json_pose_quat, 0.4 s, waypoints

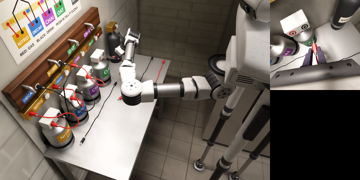R 807 -231 229, 53 -14 -83, -27 -96 0, 17. Base. Camera 356 671 987, 25 -64 -73, -95 -32 -4
{"arm": {"position": [0.807, -0.231, 0.229], "rotation": [0.037, 0.949, -0.129, 0.286], "gripper": 0.017}, "base": [0.000, 0.000, 0.000]}

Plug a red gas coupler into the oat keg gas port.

{"arm": {"position": [0.843, -0.183, 0.235], "rotation": [0.002, 0.958, -0.011, 0.288], "gripper": 0.000}}
